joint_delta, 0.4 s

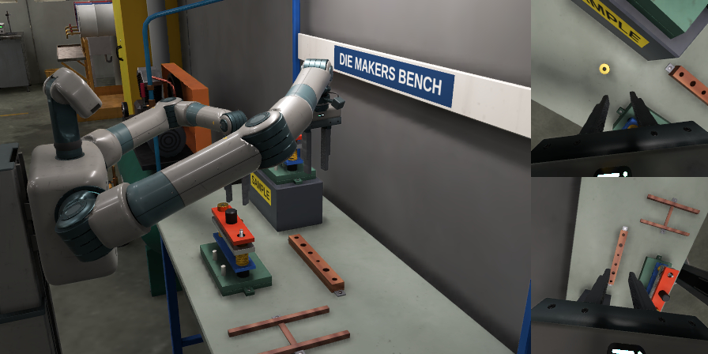R joints 115 16 -94 66 -69 102 -45, 683 -87 323, 0 -1 -100, -99 -12 0, 43. L joints 98 44 -89 115 -82 93 -65, 539 208 132, 0 0 -100, 69 -72 0, 49. Torso joints 667. Base. Camera 90 -1334 832, 31 88 -36, 94 -34 -2

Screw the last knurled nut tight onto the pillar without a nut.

L444570470476433458742500 B500500500
